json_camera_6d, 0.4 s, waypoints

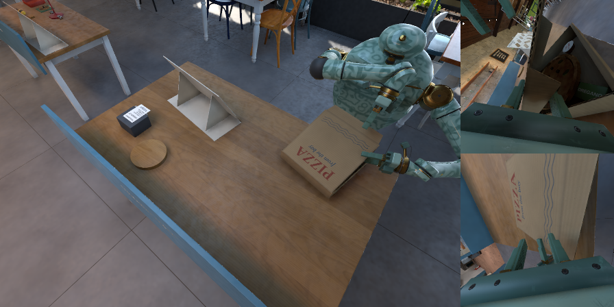R 550 -115 957, -36 82 44, 53 -21 82, 43. L 564 13 1003, -88 -24 40, 29 37 88, 46. Base. Camera 924, 0 -60 -80
{"right": {"position": [0.550, -0.115, 0.957], "rotation": [-0.772, -0.525, 0.358, 0.527, -0.213, 0.823], "gripper": 0.043}, "left": {"position": [0.564, 0.013, 1.003], "rotation": [0.362, -0.896, 0.258, 0.293, 0.372, 0.881], "gripper": 0.046}, "base": [0.000, 0.000, 0.000]}

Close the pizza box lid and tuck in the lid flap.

{"right": {"position": [0.559, -0.108, 0.960], "rotation": [-0.728, -0.566, 0.387, 0.567, -0.179, 0.804], "gripper": 0.043}, "left": {"position": [0.564, 0.015, 1.004], "rotation": [0.346, -0.904, 0.253, 0.311, 0.365, 0.878], "gripper": 0.038}, "base": [0.000, 0.000, 0.000]}
